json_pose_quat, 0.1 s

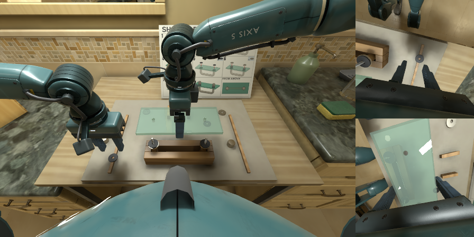R 395 -5 130, 0 0 -100, 100 1 0, 100. L 329 190 86, 0 0 -100, 0 100 0, 41. Base. Head 0 48. Camera 108 0 450, 67 0 -74, 0 -100 0
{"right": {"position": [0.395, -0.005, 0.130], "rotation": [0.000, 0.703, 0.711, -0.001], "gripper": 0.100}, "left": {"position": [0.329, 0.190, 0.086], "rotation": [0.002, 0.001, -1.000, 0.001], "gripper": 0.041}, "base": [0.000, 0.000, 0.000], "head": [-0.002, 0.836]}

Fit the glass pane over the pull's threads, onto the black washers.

{"right": {"position": [0.354, -0.005, 0.141], "rotation": [0.000, 0.706, 0.708, -0.001], "gripper": 0.091}, "left": {"position": [0.327, 0.205, 0.074], "rotation": [0.002, 0.001, -1.000, -0.001]}}
